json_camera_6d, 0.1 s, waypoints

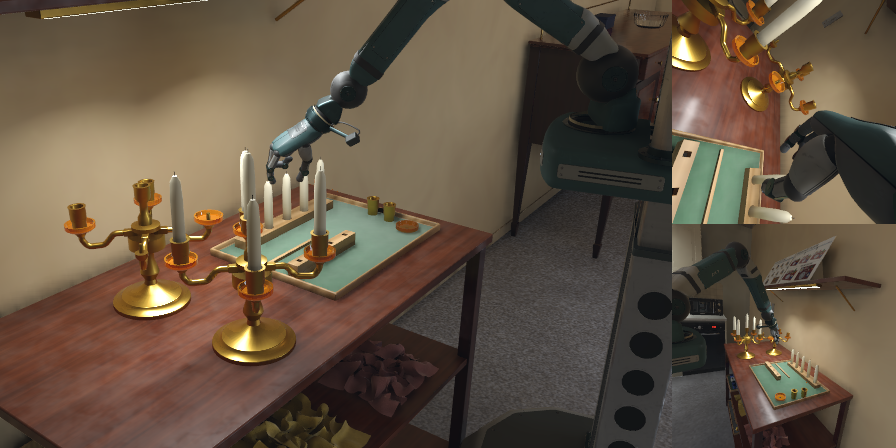R -108 -100 1560, -15 74 66, -94 9 -32, 29, tips 15 16 124, 15 76 126, 6 44 75. Base. Camera 1503, 2 -92 -40
{"arm": {"position": [-0.108, -0.100, 1.560], "rotation": [0.300, 0.671, -0.679, -0.941, 0.093, -0.324], "gripper": 0.029, "thumb": [0.015, 0.016, 0.124], "index": [0.015, 0.076, 0.126], "middle": [0.006, 0.044, 0.075]}, "base": [0.000, 0.000, 0.000]}

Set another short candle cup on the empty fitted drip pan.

{"arm": {"position": [-0.027, -0.112, 1.648], "rotation": [0.150, 0.669, -0.728, -0.985, 0.038, -0.168], "gripper": 0.026, "thumb": [0.015, 0.018, 0.124], "index": [0.015, 0.076, 0.125], "middle": [0.006, 0.043, 0.075]}, "base": [0.000, 0.000, 0.000]}
